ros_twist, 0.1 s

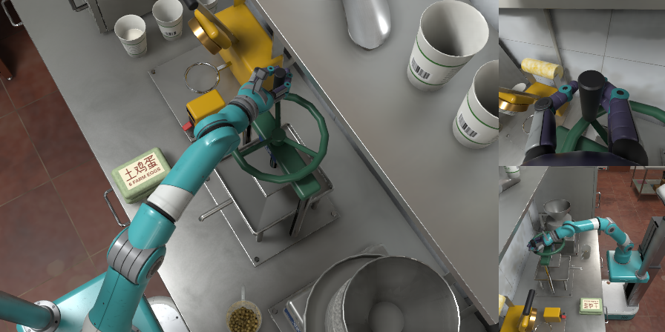R 664 271 470, 88 38 -28, 40 -92 0, 8, tips 0 -11 122, 10 10 123, -10 12 124. Camera 282 -215 1476, 20 31 -93, 86 -52 1

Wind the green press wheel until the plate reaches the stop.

twist: {linear: {x: -0.236, y: 0.001, z: -0.013}, angular: {x: -0.14, y: 0.31, z: 0.21}}
gripper: {position: 0.006}
thumb: {thumb_x: 0.000, thumb_y: 0.000, thumb_z: 0.000}
index: {index_x: 0.000, index_y: 0.000, index_z: 0.000}
middle: {middle_x: 0.000, middle_y: 0.000, middle_z: 0.000}
